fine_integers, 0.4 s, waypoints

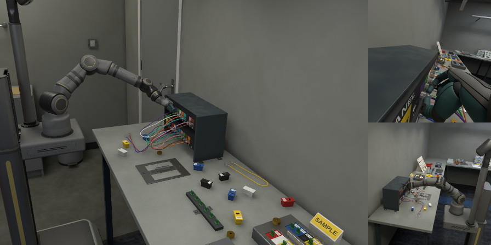R 638 -144 186, 58 -19 -79, -10 -98 16, 3, tips 14 27 91, 16 48 93, 6 38 53. Base. Camera -11 -1476 706, 44 82 -36, 89 -45 5
63778,-14352,18615,28056,-688,9208,286,1383,2720,9088,1622,4773,9264,570,3760,5313,0,0,0

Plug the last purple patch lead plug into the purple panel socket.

63802,-14394,18490,28035,-712,9211,1195,1372,2140,9129,1523,5572,9229,570,3710,5613,18,-10,0
